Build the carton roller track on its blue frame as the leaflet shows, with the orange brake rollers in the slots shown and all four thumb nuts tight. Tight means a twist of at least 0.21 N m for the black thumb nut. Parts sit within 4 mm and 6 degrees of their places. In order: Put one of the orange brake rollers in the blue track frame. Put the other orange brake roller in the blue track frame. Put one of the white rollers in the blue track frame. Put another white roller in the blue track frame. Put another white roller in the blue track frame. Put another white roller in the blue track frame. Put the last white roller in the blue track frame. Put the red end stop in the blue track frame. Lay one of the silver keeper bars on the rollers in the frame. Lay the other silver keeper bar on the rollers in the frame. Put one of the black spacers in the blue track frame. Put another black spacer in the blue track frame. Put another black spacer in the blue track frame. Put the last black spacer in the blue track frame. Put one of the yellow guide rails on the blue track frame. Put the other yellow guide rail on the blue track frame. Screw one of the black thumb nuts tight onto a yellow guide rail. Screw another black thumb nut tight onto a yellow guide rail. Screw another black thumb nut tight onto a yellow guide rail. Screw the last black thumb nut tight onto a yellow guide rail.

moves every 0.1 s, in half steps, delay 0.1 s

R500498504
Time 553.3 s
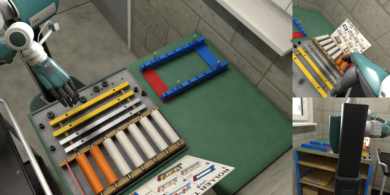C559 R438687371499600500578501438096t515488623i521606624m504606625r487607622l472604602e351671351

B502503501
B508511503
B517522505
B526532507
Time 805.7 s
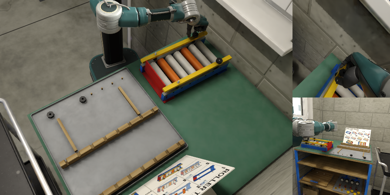C559 R565724480500600500571500571020t515523625i516572626m506543574r490540566l479539560e471672445

R548502477500492500500
R554502506500494500500i499494499
R523500536500494500500t499499500i499494499
R479498545498494500500i500498500m500500501
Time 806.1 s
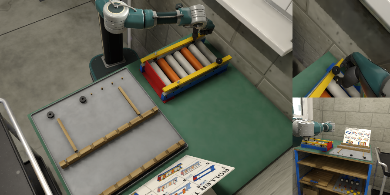C559 R573725481499600500567500575022t512520625i515571625m506543574r490540566l479539560e479674449

R450498524498492500500
R446498492500492500500t506505500
R478498466500494500500e481502489
R523500460502494500500t501501500
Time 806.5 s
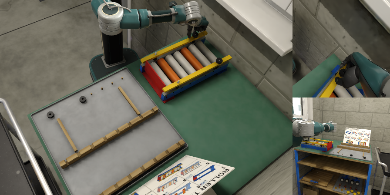C559 R566724479499600500562500578021t515523625i516574626m506543574r490540566l479539560e472674446

R549502482500494500500
R551504512498494500500i499494499
R519500540498494500500i499494499
R475498542500494500500i500499500
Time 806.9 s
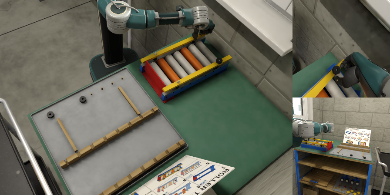C559 R574725481499600500559500581021t514521625i515571626m506543575r490540566l479539560e481675450

R449498518500492500500e465496479
R449498486500492500500t505505500i500501500e460496477
R483498465500494500500t503504499
R527502464502494500500t501501500
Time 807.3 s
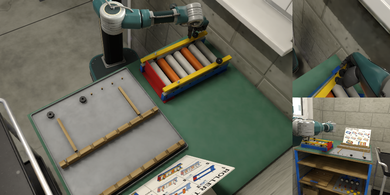C559 R566725479499600501554500584021t515523624i516575626m506543575r490540566l479539560e475675447

R551500488500492500500
R551502518498494500500i499493499
R515500541498494500500i500494499
R469496540500494500500i500498500
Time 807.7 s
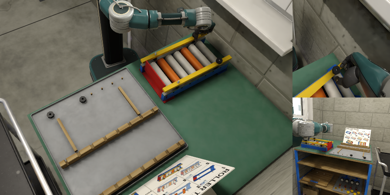C559 R574725481499600500550500587021t514521625i515571625m506543575r490540566l479539560e483676452

R447496512500492500500i499500500e462498475
R451498480500492500500i500501500e462500477
R487500461500494500500t503504499e494502496
R531502466502494500500t500501499e533502520
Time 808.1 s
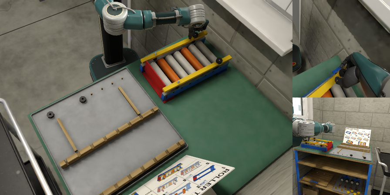C559 R566725478499600501544500590021t516523624i516575626m506543575r490540566l479539560e477676448

R553500494500494500500e556500536
R548502524498494500500i498493499
R511500543498494500500i499494499
R465498536498494500500i500498500
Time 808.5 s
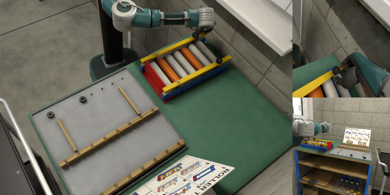C559 R574725482499600500540500591021t514521624i515571625m506543574r490540566l479539560e486676454

R445496506500492500500i501500500
R454498475502492500500t506505500i500501500
R491500461500494500500t503504500
R534502470500494500500t501501500
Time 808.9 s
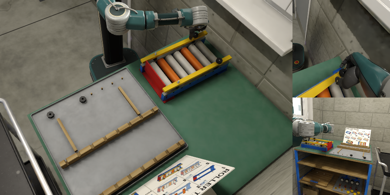C559 R566725478499600500536500593021t515523624i515573625m506543575r490540566l479539560e480677450

R552502500500494500500e557496540
R544502529498494500500i499492499e550492536
R507500543498494500500i500494500e517498511
R462498531498494500500i500498500e477502480
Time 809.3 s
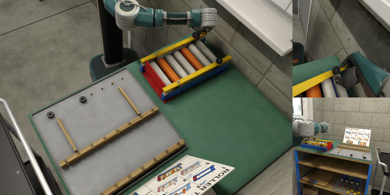C559 R574725482499600500531501595021t514521624i515570625m506543574r490540566l479539560e488676456

R447498508500494500500t501502500e458500469
R462498495t505505500i500501500
R485498489t503505500
Rt501501500
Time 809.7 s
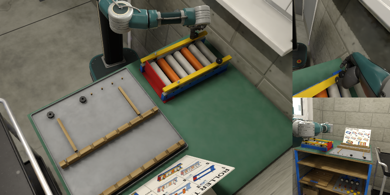C559 R566725481499600500528500596019t515523624i515571625m506543574r490540566l479539560e482676451

hold
hold
hold
R495500486
R496500474
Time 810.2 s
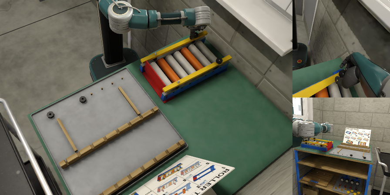C559 R566725481499600500528500596019t515523624i515571625m506543575r490540566l479539560e482676451

R522500476
R549500494
R551500518i499494499
R527502540i500492499
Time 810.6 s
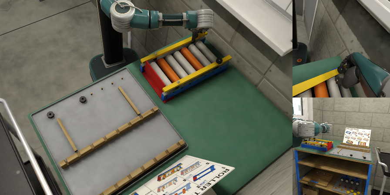C559 R573725478499600500528500596020t515523624i515573625m506543575r490540566l479539560e489677456

R483500539i500497500e481494487
R449498518i500500501
R447498486i500501500
R471498464t505506500
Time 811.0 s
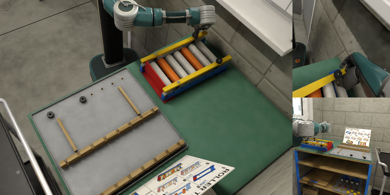C559 R567725481499600500528501596021t514521624i515571626m506543575r490540566l479539560e482676452

R517500465t501502500
R549500486
R551500518
R527502540i499493499
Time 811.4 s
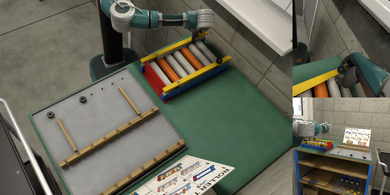C559 R573725479499600500528500596020t515523624i515573625m506543575r490540566l479539560e489677456

R483500539e487496489
R449498518i500499500e456498465
R447498486e452500464
R471500464t505506500
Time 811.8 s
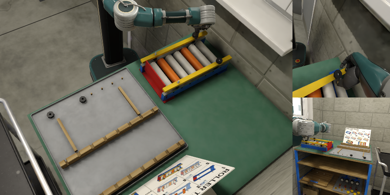C559 R568725482499600499528501596023t513520625i515571625m506543574r490540566l479539560e482677452

R517498465t502502500
R549500486t500501500
R551502518t500499500
R527502540t499499500i499493499
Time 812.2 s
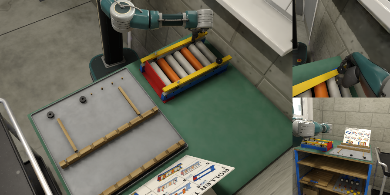C559 R572725478499600500528500596021t516523625i515575626m506543575r490540566l479539560e489677456

R481500539
R449498518i500499500e456498465
R447498484t504504500e452494464
R471498462t506506499i500501500
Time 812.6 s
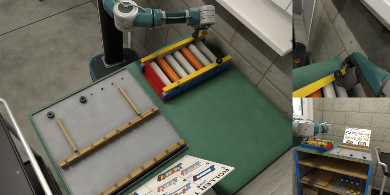C559 R567725481499600499528501596021t514521625i515570625m506543574r490540566l479539560e482676452

R517500465t502503499
R549500488t501501500
R551502518t500499501i499495500
R527502540i499493500
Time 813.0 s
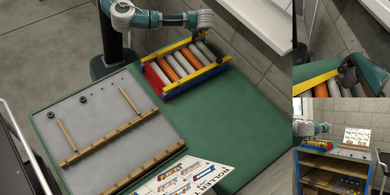C559 R571725478499600500528500596021t516523624i515575625m506543575r490540566l479539560e489677456

R483500539
R449498518i500499500
R447498484t503504499e450498464
R471498462t505507499
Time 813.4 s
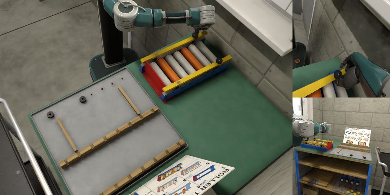C559 R566725481499600500528501596021t514521625i515570626m506543575r490540566l479539560e482677452

R517498465t501503499
R549502488t500501500
R551502518t500499500
R527502540i499493498
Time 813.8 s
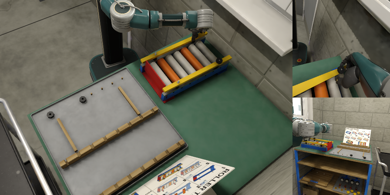C559 R571725478499600500528500596020t515524624i515574626m506543575r490540566l479539560e489677456

R483498539t500499500i500498499
R449498518e456500465
R447498484t504504500e452496464
R469498462t507507500
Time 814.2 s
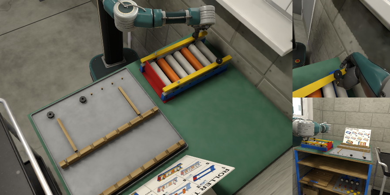C559 R567725481499600499528501596021t514521624i515570625m506543575r490540566l479539560e483676452

R515500465t502502500
R549500488t500501500
R553502516t499500500
R529502538i498493500
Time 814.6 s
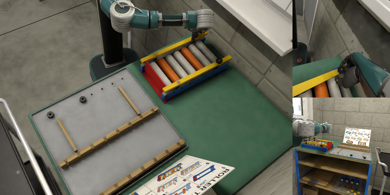C559 R571725478499600500528500596021t516523624i516574625m506543575r490540566l479539560e489677456

R483500539
R448496520i500499500e456498465
R450498500t505504500e456494467
R475498490t506506500i500501500e479496484
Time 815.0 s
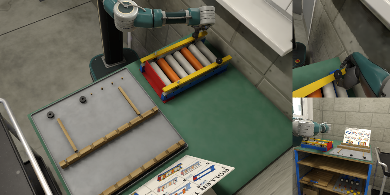C559 R568725483499600500528501596022t512519625i515570625m506543574r490540566l479539560e483676452

R507500484t502502500i500501500
R525498488t500503500i500498500
R520500497t500505500i500495500
R506500500500502500500
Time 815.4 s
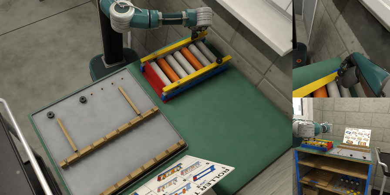C559 R569725480499600500528500596018t515524625i515570625m506543575r490540566l479539560e485676454

R498500502500504500500t500505500i500495500
R498500502500504500500t500505499i501495499m500500499
Rt501512497i502488497m500500497r500500498l500501498
Rt502519494i503481494r500500497l501500497
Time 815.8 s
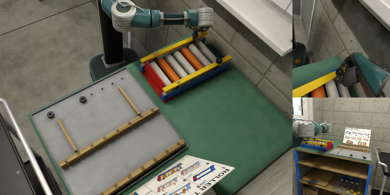C559 R570725480499600500530500595013t515527625i516567626m506543573r490540565l479539559e485676453

Rt502520493i502481493m500500497l501501497
Rt502521493i502479493m500500497r500500497l501501497
R498498502500504500500t503520494m500500497r500500497
R500498502500524500500i503480494m500500497l500500498
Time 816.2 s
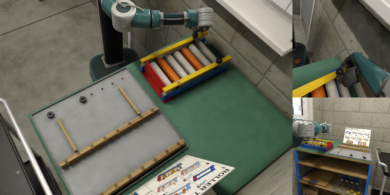C559 R569725480499600500531500595012t514528624i515566625m506544570r490540561l479540556e485677453

R500498500498546500500m500500497r500500497l500500498
R498498500498556500500
R498498500500558500500m500500497r500501497l500501498e458476473
R500498500500558498500
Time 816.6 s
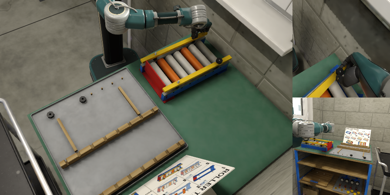C559 R569725480499600500563501578012t514528624i515566625m507544566r490540559l479540553e477674448

R500498502500558498500t504520494m500500497l500501498
R500498500500558500500m500501498r499501499e473450490
R500500500500558500500
R500500500498560500500
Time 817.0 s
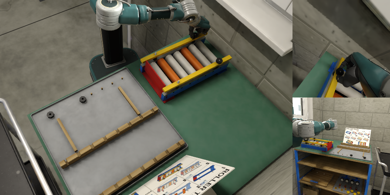C559 R569725480500600500591500541012t513528624i515566625m507544563r490542557l478541551e471664446

R500500500498560500500t506521494m500501499r500501499
R500500500498558502500
R500500498500558502500
R500500496498560500500e516458523
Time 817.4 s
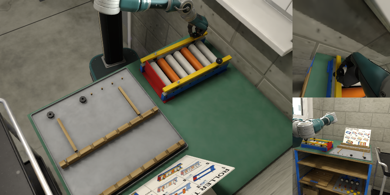C559 R570725481499600501600501500012t513529624i516566625m507545562r490542556l478541551e473649450

R498500496498556500500e513496509
R498500498498538500500
hold
Rt509519494r500501499
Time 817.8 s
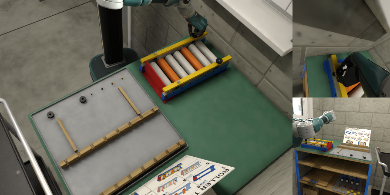C559 R570725480500600500598500479011t512529624i516566625m507545562r490543556l478541551e474648451

hold
Rt507515496i501485496
R498500500500500500500t502505499i500495499r500499500
R498500500502498500500t500499500i500501500
Rt500499500i500501500
R498500500500494500500t500498500i500501500
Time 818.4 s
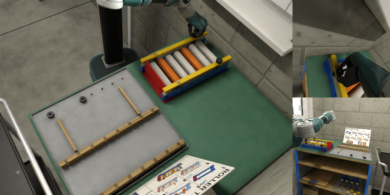C559 R570725480500600501598500480014t512528624i515568626m507545562r490542556l478541551e474649451

R500500502500472500500t500498500i500502500e490504493
R500500502500448500500t500496500i500503500
R500498502500434500500i500503500
R500498502500430498500t501497500i500501500m500499505r500500503l501498502e484584471
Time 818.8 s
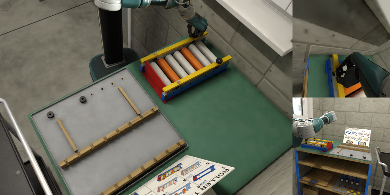C559 R569725480499600501599501512019t512524624i515571626m507545562r490542556l478541551e471653448

R500498500500430498500t502498500m500499506r500499504l500498505
R498500500500428500500t503499500m500500506r500499507l500498505
R500500502498420500500m500500506
R500500504500412498500m500499505r500499504
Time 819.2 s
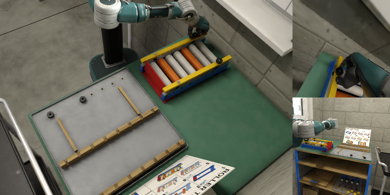C559 R569725480499600501584500554020t514523624i515571626m507545569r490541562l478539556e472671446

R500500504500428498500t501505500i500494499m500499505r500499504l501500503
R500500502500464500500
R500500502i500494500
R498500502498502500500t500504500i500501500
